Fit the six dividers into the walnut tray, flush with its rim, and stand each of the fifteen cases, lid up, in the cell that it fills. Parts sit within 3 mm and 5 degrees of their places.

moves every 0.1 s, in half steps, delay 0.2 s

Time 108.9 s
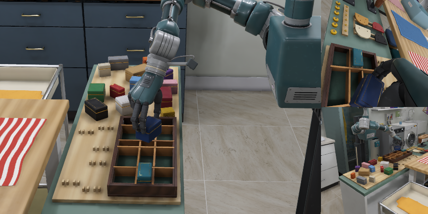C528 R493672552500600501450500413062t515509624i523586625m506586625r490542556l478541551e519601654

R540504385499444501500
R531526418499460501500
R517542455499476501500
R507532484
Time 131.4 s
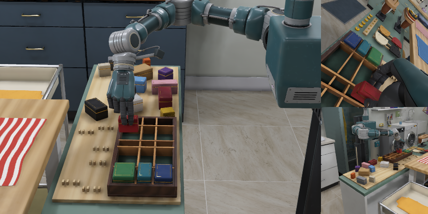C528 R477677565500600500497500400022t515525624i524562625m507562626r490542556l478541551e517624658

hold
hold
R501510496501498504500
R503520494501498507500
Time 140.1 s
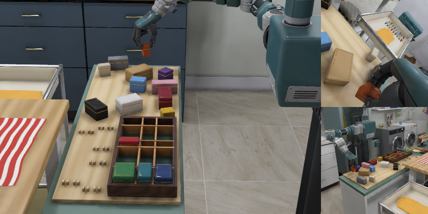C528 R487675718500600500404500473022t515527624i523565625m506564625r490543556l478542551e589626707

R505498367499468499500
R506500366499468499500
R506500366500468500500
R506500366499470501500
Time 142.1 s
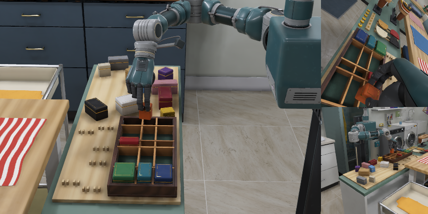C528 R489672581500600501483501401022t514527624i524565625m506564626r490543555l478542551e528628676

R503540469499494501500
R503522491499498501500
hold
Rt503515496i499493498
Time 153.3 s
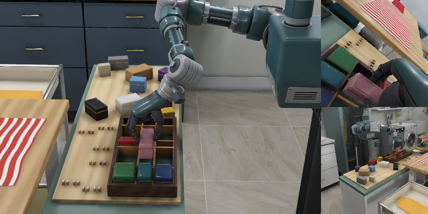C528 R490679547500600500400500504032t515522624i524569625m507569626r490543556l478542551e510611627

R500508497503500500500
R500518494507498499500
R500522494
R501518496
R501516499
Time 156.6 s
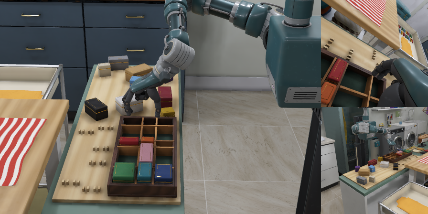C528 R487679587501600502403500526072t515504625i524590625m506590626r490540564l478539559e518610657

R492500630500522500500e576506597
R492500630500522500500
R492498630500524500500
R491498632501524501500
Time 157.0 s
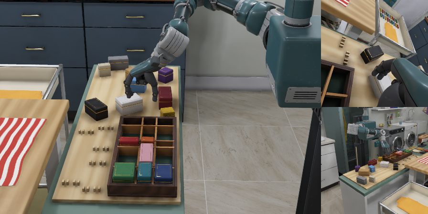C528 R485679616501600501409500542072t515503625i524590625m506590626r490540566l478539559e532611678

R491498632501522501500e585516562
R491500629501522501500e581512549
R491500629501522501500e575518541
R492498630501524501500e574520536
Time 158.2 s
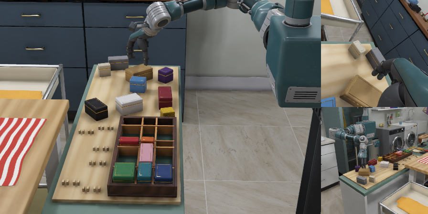C528 R480682695500600500439501579072t515504625i524590625m506591626r490540566l478539559e573621704

hold
hold
hold
hold
R501498496
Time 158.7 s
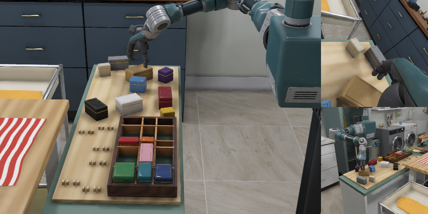C528 R480685697500600500439500580072t515504625i524590625m506591626r490540566l478539559e573622704

hold
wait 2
R503514497t500504500i500495500m500495500
R501528499
R503532500t500504500i500495500m500495500
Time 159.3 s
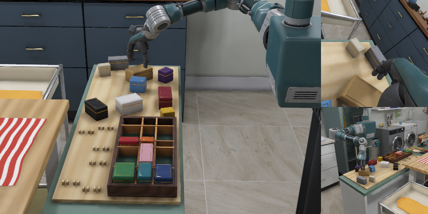C528 R480685697500600500439500580072t515504625i524590625m506591626r490540566l478539559e573622704

R501524499t500504500i500495500m500495500
R503512497t500504500i500495500m500495500
Rt500504500i500495500m500495500
Rt500504500i500495500m500495500
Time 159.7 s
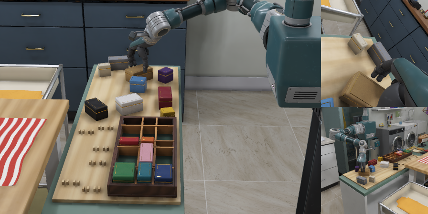C528 R480691697500600500439500580061t515508625i524584625m506584626r490540566l478539559e572623704

Rt500499500i500499500m500495500
Rt501504500i499498500m500498499
Rt501511499i499496500m500497499r500500497l501501498
Rt501517498i499494499m500495498
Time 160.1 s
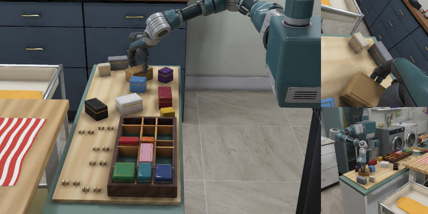C528 R480691697500600500439500580055t515510625i524580625m506579626r490540566l478539559e572623704

Rt500515498r500500497l501501497
R501494499t500515498i500491499m500492498r500500497
R501474499r500500497l500500498e503490500
R501446496r500500497l500500498
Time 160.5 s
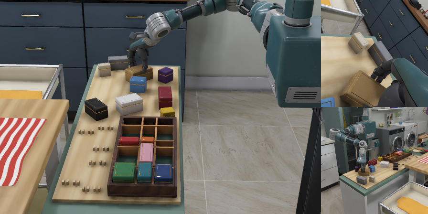C528 R480692697500600500439500580052t515513624i523580625m506580625r490540563l479540557e572623704

R500412486500498500500r500500497l500500498
R500394469500494500500
R500416426500488500500t501515499r500501497l500501498
R501456388500482500500e469476489
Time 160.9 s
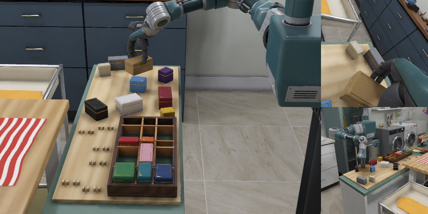C528 R480675694500600500438500578052t514512624i524579625m506579625r490540559l479540554e574620704

R499486367501478499500
R499494364500478500500t502516498r500501499l500501498
R500500363499476499500
R501498366499476499500e433480468
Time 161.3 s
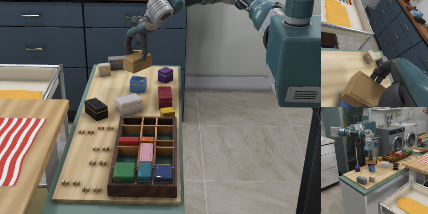C528 R479670672500600501428499570052t514512624i524579625m506579625r490541557l478541552e568616702

R499498364500478500500r499502499e426472458
R499498364500478500500e423472450
R500498363499478499500e422478443
R501498366497478500500e425486440
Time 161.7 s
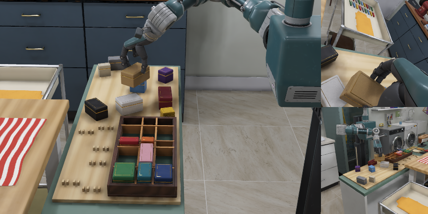C528 R478670640500600501417499555052t515512624i524579625m506579625r490543556l478542551e548610692

R501498366499476501500e426488433
R501498366500476500500e427486423
R499498364500478500500e429488413
R499498364500478500500e434492407
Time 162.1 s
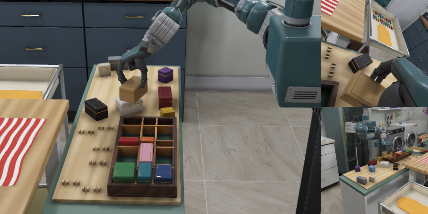C528 R478670615500600500409500542052t515512624i524579625m506579625r490543556l478542551e536608681

R499498364499476501500e443496407
R498498366499476501500e450498403
R499498367499478501500e457498401
R499498364499478501500e463504398
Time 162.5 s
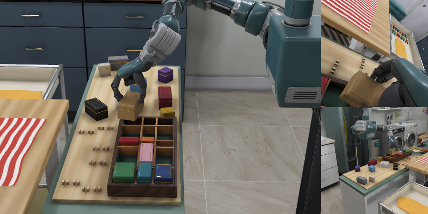C528 R477670586500600500403500526052t515512624i524579625m506579625r490543556l478542551e521605661

R499500364500476500500e470508397
R499504373500478500500e478508400
R501522408499484501500
R501540448499492501500
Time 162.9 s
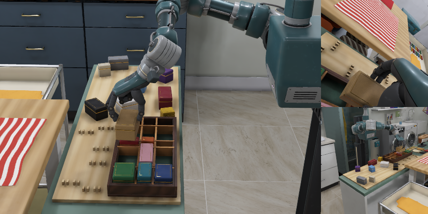C528 R476670557500600500400500509052t515512624i524579625m506579625r490543556l478542551e513605639

R501534482499496501500
hold
hold
hold
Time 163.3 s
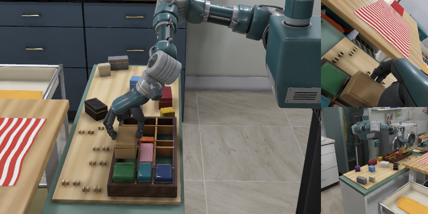C528 R476676547500600500400500503052t515512624i524579625m506579625r490543556l478542551e510610627

hold
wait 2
R501500501
hold
hold
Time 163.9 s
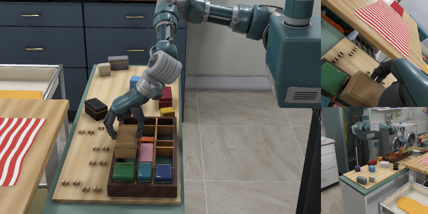C528 R476676547500600499400500503052t515512624i524579625m506579625r490543556l478542551e510610628

hold
R501510499500500497500
R503520497
R503522497
R503518497
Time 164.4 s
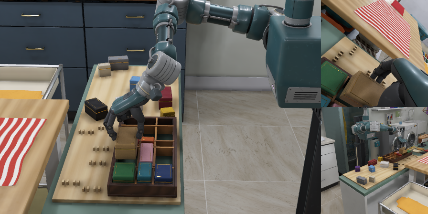C528 R476678548501600499400501503052t515512624i524579625m506579625r490543556l478542551e510610628

R501516499
R501518499
R501526499
R504532499e497518494
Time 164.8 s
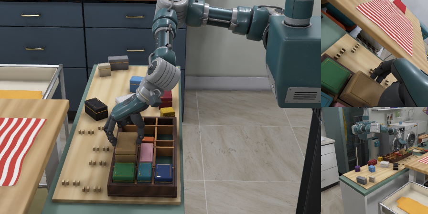C528 R476682547501600499400501503052t515512624i524579625m506579625r490543556l478542551e510613627

R504524499e499510496
R501512499e500502497
Re500500500
hold
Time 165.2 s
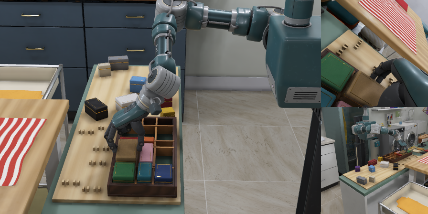C528 R476688547501600499400501503052t515512624i524579625m506579625r490543556l478542551e509616627

hold
Rt500515498m500493499
Rt500512499i499494500m500495500
R504500499t500504500i500498500m500498500
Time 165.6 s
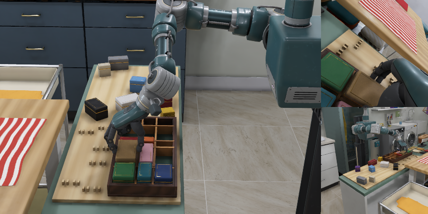C528 R476688547501600499400501503052t515512624i524579625m506579625r490543556l478542551e509616626

Rt500499500i500501500m500500499
R501502499t500499500m500501499
R501500499t500498500i500501500m500502500
R504494499t500497500i500502500m500502500
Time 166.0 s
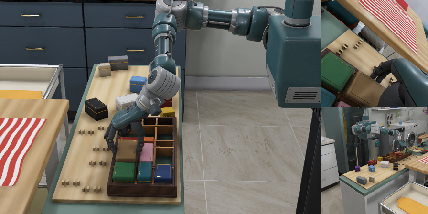C528 R476688547501600499400501504054t515511624i524581626m507581625r490543556l478542551e509616626

R503480500500502500500t500493500i500506500m500505500r500499501l500499501
R499454513500504500500t500492500i500506500m500506500r500499502
R493434533500508500500t500497500r500498506l501498505
R486448574500516500500r500499504l501499504
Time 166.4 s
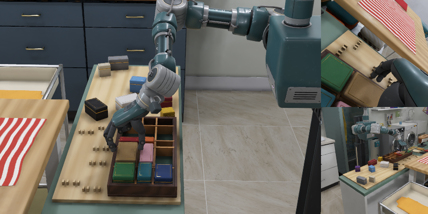C528 R476685548501600499400501504063t515507624i524585626m507585625r490542556l478541551e509615627

R480476609500524500500t500502500r500499507l501499506e516484583
R477496629500530500500e522490592
R477498629500530500500r500499503l501499503e526494588
R477498626500530500500r500500502e530500586
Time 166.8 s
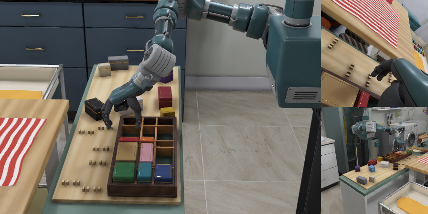C528 R472676565501600499402501518067t515505624i524587626m507588625r490541563l479539557e512610639

R477500626503530500500l500500501e533504583
R477500626503530500500e536504578
R477500626500528500500e540504573
R477500626500528500500e543506570
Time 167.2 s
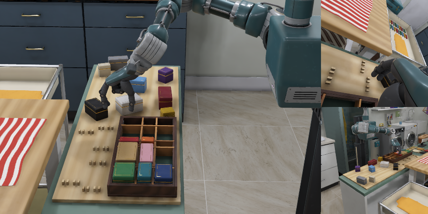C528 R467676593500600499408501539067t515506624i524587626m507588625r490540566l479539559e518609658

R477498626503530500500e540506559
R477498626503530500500e540506553
R477500626501530501500e541510552
R477498626501528501500e538508544
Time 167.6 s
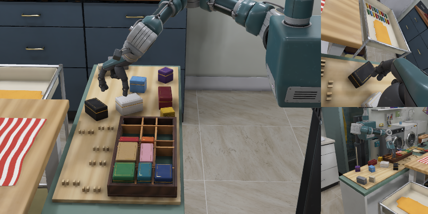C528 R462677621500600499418501558067t515506624i524587626m507588625r490540566l478539560e527610673

R477498626501528499500
R475498625501530499500
R474498626501530501500
R475498627501528501500e520508520
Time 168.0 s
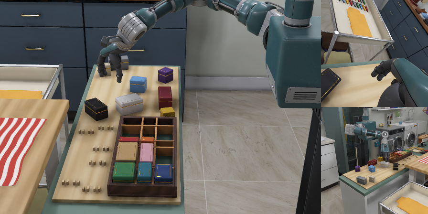C528 R457677648501600499433502574067t515506624i524587626m507588625r490540566l478539560e536612682

R478498627501528501500e513504513
R477498626503530500500e504506504
R475498625503530500500e494512497
R475498622501528501500e486512492
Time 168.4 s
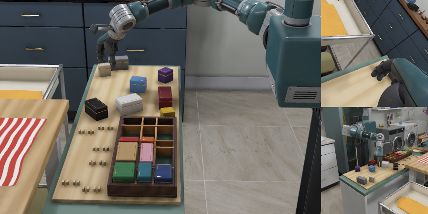C528 R452677676501600498450502587067t515506624i524587626m507588625r490540566l478539560e540614687

R478498613501526501500
R486504585504520501500
R492510551504512501500
R497508520501506501500
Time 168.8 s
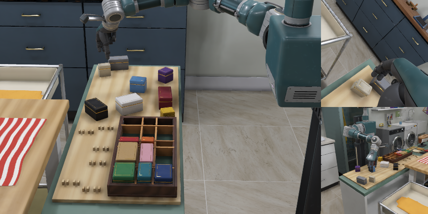C528 R447677702501600498469502595067t515506624i524587626m507588625r490540566l478539560e538616686

hold
hold
hold
R501498499
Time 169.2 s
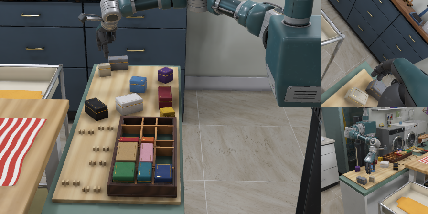C528 R446679706501600499472501596067t515506624i524587626m507588625r490540566l478539560e537618684

R501504499t500505500i499496500m500495500
R500518497
R500528497t500505500i500496500m500495500
R503530497t500504500i500496500m500495500
R503524497t500504500i500495500m500495500
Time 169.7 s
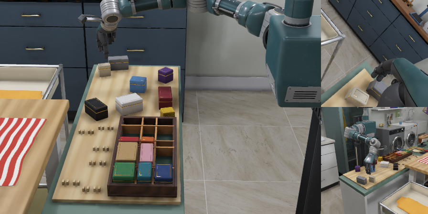C528 R446681706500600499472501596060t515509624i523584626m507584625r490540566l478539560e536619684

R503524497500498500500t500504500i500495500m500495500
R500522497t500504500i500495500m500495500
R500520497t500504500i500495500m500495500
R501518499501500501500t500504500i500495500m500495500
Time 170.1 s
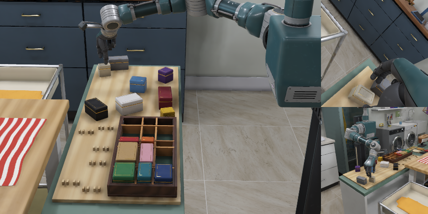C528 R446687706501600499472501596050t515514624i524579626m507578625r490540566l478539560e536621684

R503516497t500504500i500494500m500495500
R503514497t500504500i500494500m500495500e493504493
R501512499t500504500i500494500m500495500
R501508499t500504500i500494500m500495500
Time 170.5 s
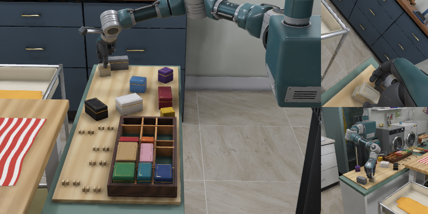C528 R446692706500600500472500596037t515519624i524571626m507571625r490540566l478539560e535623683

Rt500505500i500494500m500495500
Rt500505500i500494500m500495500
Rt500505500i500494500m500495500
Rt500502500i500498500m500499500
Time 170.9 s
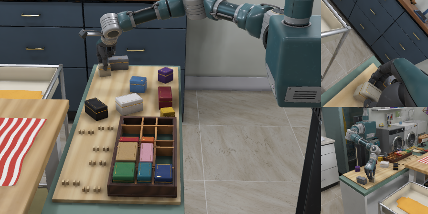C528 R445694706500600500472500596027t515524624i524565626m507566625r490540566l478539560e534624683

Rt500507498i499496498m499498498r500500499l500500499
Rt501513497i499494498m499496498r500500497l501500497
Rt502516495i499492497m499494497
Rt502515496r500500497l501501497
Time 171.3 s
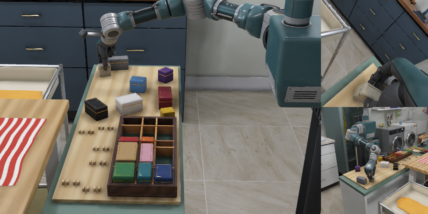C528 R445693706500600500472500596024t515524625i524563626m506564625r490540566l478539559e534624683

Rt502515496i499491497m500493497r500500497
Rm500493498l500500498
R504496496r500500497l500500498
hold
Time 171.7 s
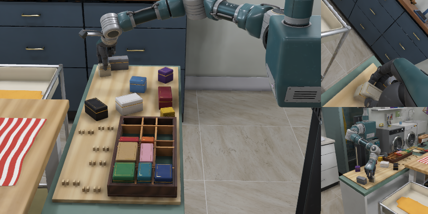C528 R445694706500600500472500596022t515526624i524562626m506563625r490540562l479540556e534624683

Rr500501497l500501498
hold
hold
R503476497r500501498l500501498
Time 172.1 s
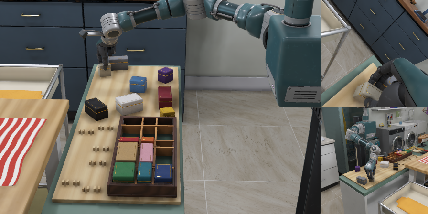C528 R446693706500600500472500596022t515526624i524562626m506563625r490541559l479540553e535624683

R503450497500498500500
R506414491500496500500
R511398477500488500500r500501499
R526416442500468500500e543458531
